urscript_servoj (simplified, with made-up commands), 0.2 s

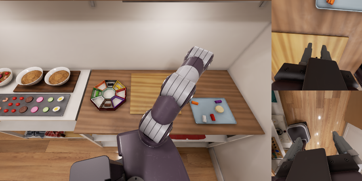R joints 39 28 9 99 0 44 -39, 381 -445 253, 0 0 -100, 0 -100 0, 94. L joints 40 42 31 79 -1 28 -59, 387 467 91, 0 1 -100, -33 -94 -1, 30. Torso joints 759. Base. Head 78 56. Camera -43 70 843, 11 55 -83, 98 -21 0
right: servoj([0.6754, 0.4893, 0.1575, 1.7340, -0.0011, 0.7607, -0.6748])
right: rq_move(0)
left: servoj([0.7018, 0.7254, 0.5371, 1.3795, -0.0148, 0.4950, -1.0227])
left: rq_move(175)
set_torso([0.759])
set_base([0.000, 0.000, 0.0000])
set_head([1.3616, 0.9771])

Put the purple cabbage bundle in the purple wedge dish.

right: servoj([0.6762, 0.4890, 0.1575, 1.7344, -0.0001, 0.7613, -0.6762])
left: servoj([0.5801, 0.8173, 0.4778, 1.2663, 0.0016, 0.5688, -0.8274])
set_base([0.000, 0.000, -0.0002])
set_head([1.3593, 0.9770])
